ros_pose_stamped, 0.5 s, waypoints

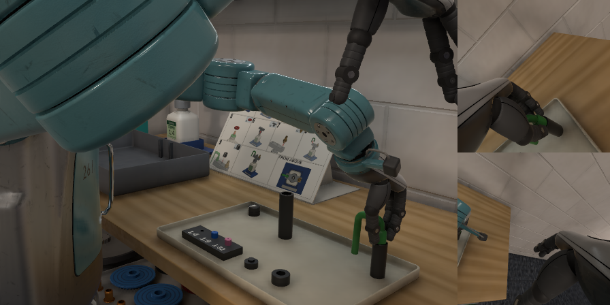R 502 -281 334, 0 0 -100, 100 0 0, 96, tips 15 -12 123, 21 106 124, 4 106 125. L 610 -39 81, 0 1 -100, -83 -56 0, 14, tips 15 -29 125, 24 -58 126, 6 -58 125. Base. Camera 292 -714 381, 10 97 -23, 99 -10 1
right_pose: {position: {x: 0.5017, y: -0.2806, z: 0.3340}, orientation: {x: -0.707, y: -0.707, z: 0.000, w: 0.000}}
right_gripper: {position: 0.0960}
right_thumb: {thumb_x: 0.0151, thumb_y: -0.0119, thumb_z: 0.1231}
right_index: {index_x: 0.0212, index_y: 0.1056, index_z: 0.1243}
right_middle: {middle_x: 0.0041, middle_y: 0.1062, middle_z: 0.1253}
left_pose: {position: {x: 0.6101, y: -0.0386, z: 0.0810}, orientation: {x: -0.884, y: 0.467, z: 0.002, w: 0.002}}
left_gripper: {position: 0.0143}
left_thumb: {thumb_x: 0.0154, thumb_y: -0.0288, thumb_z: 0.1247}
left_index: {index_x: 0.0240, index_y: -0.0580, index_z: 0.1257}
left_middle: {middle_x: 0.0062, middle_y: -0.0584, middle_z: 0.1252}
base: {forward: 0.0000, left: 0.0000, turn_left: 0.000}

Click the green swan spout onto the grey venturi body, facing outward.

right_pose: {position: {x: 0.5013, y: -0.2808, z: 0.3341}, orientation: {x: -0.707, y: -0.707, z: 0.000, w: 0.000}}
left_pose: {position: {x: 0.6098, y: -0.0392, z: 0.1000}, orientation: {x: -0.882, y: 0.471, z: 0.000, w: -0.002}}
left_gripper: {position: 0.0000}
left_thumb: {thumb_x: 0.0174, thumb_y: -0.0501, thumb_z: 0.1175}
left_index: {index_x: 0.0225, index_y: -0.0496, index_z: 0.1215}
left_middle: {middle_x: 0.0062, middle_y: -0.0498, middle_z: 0.1210}
base: {forward: -0.0004, left: 0.0005, turn_left: 0.000}
